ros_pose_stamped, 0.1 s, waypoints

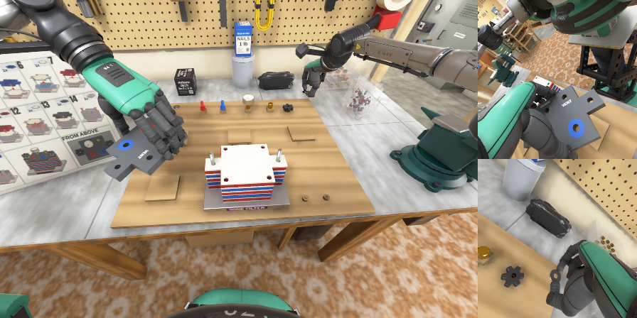R 727 -199 66, 3 0 -100, 99 11 3, 9, tips 18 29 107, 18 63 108, 6 45 65, -10 42 58, -21 41 53. L 358 191 159, -1 -1 -100, 41 91 -2, 96, tips 15 13 122, 22 -105 125, 4 -103 125, -12 -103 121, -27 -97 106. Base. Head 3 44. Camera 116 4 393, 66 4 -75, 5 -100 0
right_pose: {position: {x: 0.7266, y: -0.1991, z: 0.0662}, orientation: {x: 0.666, y: 0.746, z: 0.010, w: 0.009}}
right_gripper: {position: 0.0092}
right_thumb: {thumb_x: 0.0176, thumb_y: 0.0293, thumb_z: 0.1070}
right_index: {index_x: 0.0179, index_y: 0.0625, index_z: 0.1081}
right_middle: {middle_x: 0.0063, middle_y: 0.0445, middle_z: 0.0645}
right_ring: {ring_x: -0.0104, ring_y: 0.0417, ring_z: 0.0580}
right_little: {little_x: -0.0214, little_y: 0.0410, little_z: 0.0526}
left_pose: {position: {x: 0.3576, y: 0.1912, z: 0.1585}, orientation: {x: -0.212, y: -0.977, z: 0.008, w: 0.003}}
left_gripper: {position: 0.0960}
left_thumb: {thumb_x: 0.0147, thumb_y: 0.0125, thumb_z: 0.1225}
left_index: {index_x: 0.0217, index_y: -0.1050, index_z: 0.1245}
left_middle: {middle_x: 0.0041, middle_y: -0.1033, middle_z: 0.1252}
left_ring: {ring_x: -0.0123, ring_y: -0.1032, ring_z: 0.1214}
left_little: {little_x: -0.0274, little_y: -0.0968, little_z: 0.1062}
base: {forward: 0.0000, left: 0.0000, turn_left: 0.000}
head: {pan: 0.054, tilt: 0.766}

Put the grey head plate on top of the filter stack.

right_pose: {position: {x: 0.7266, y: -0.1991, z: 0.0662}, orientation: {x: 0.666, y: 0.746, z: 0.009, w: 0.008}}
right_gripper: {position: 0.0000}
right_thumb: {thumb_x: 0.0172, thumb_y: 0.0310, thumb_z: 0.1046}
right_index: {index_x: 0.0189, index_y: 0.0577, index_z: 0.1058}
right_middle: {middle_x: 0.0063, middle_y: 0.0446, middle_z: 0.0645}
right_ring: {ring_x: -0.0106, ring_y: 0.0419, ring_z: 0.0576}
right_little: {little_x: -0.0209, little_y: 0.0410, little_z: 0.0526}
left_pose: {position: {x: 0.3584, y: 0.1762, z: 0.1635}, orientation: {x: -0.097, y: -0.995, z: 0.012, w: 0.005}}
left_gripper: {position: 0.0875}
left_thumb: {thumb_x: 0.0127, thumb_y: 0.0011, thumb_z: 0.1246}
left_index: {index_x: 0.0213, index_y: -0.0962, index_z: 0.1273}
left_middle: {middle_x: 0.0050, middle_y: -0.0982, middle_z: 0.1259}
left_ring: {ring_x: -0.0127, ring_y: -0.0992, ring_z: 0.1222}
left_little: {little_x: -0.0275, little_y: -0.0988, little_z: 0.1057}
base: {forward: -0.0001, left: 0.0001, turn_left: 0.000}
head: {pan: 0.053, tilt: 0.764}
